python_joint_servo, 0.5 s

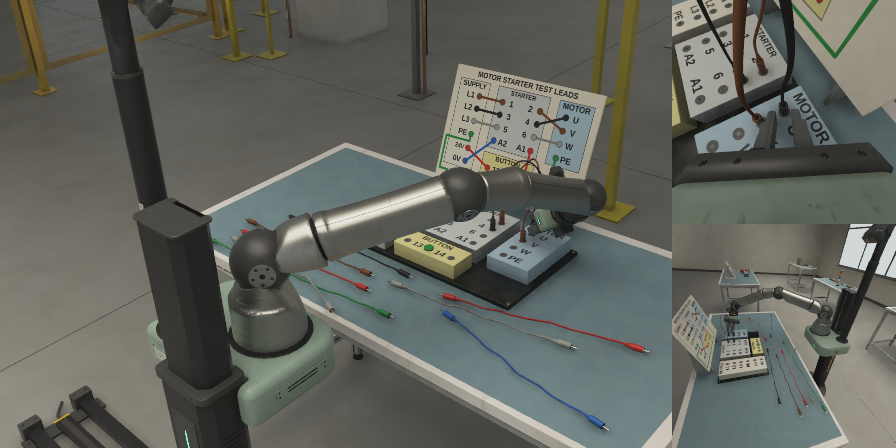R joints 39 74 35 49 13 65 -100, 736 -154 917, 27 66 -70, 92 -39 0, 20. Torso joints 565. Base. Camera -709 -1002 1888, 60 63 -49, 70 -71 -7
arm.servo_j([0.679, 1.284, 0.614, 0.860, 0.232, 1.133, -1.743])
arm.gripper.move(0.020)
torso.move(0.565)
base.move(0.000, 0.000, 0.000)

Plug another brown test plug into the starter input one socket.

arm.servo_j([0.745, 1.091, 0.552, 0.945, 0.156, 1.238, -1.711])
